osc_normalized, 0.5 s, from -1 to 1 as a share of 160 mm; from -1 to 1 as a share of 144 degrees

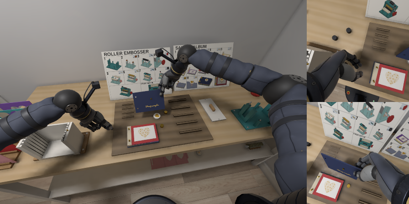R 576 -132 166, -36 39 -84, 91 -5 -42, 0, tips 15 40 124, 24 54 125, 6 53 125, -10 42 56, -22 42 51. L 467 131 96, -25 -58 -78, -63 -51 58, 13, tips 15 -33 125, 23 -61 125, 6 -61 125, -10 -40 66, -21 -39 59. Base. Head -10 46. Camera 129 -14 575, 69 -12 -72, -17 -98 0

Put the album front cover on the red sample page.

[-0.285, 0.138, -0.217, -0.009, 0.223, -0.017, 1.00, 0.000, 0.000, 0.000, 0.000, 0.000, 0.000, 0.000, 0.000, 0.000, 0.000, 0.000, 0.000, 0.000, 0.000, 0.000, 0.000, 0.000, 0.000, 0.000, 0.000, 0.000, 0.73, 0.000, 0.000, 0.000, 0.000, 0.000, 0.000, 0.000, 0.000, 0.000, 0.000, 0.000, 0.000, 0.000, 0.000, 0.000, 0.000, 0.000, 0.000, 0.000, 0.000]
